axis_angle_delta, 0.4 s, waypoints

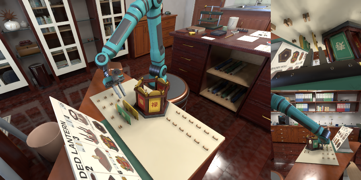R 688 168 93, 16 75 -65, -98 21 0, 18. Base. Camera 1069 625 546, -59 -55 -58, -65 76 -5

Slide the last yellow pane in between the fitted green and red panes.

position: 0.0 0.1 -5.2; rotation: -0.18 -0.98 -0.04 0.4
base: 0.0 0.0 0.0
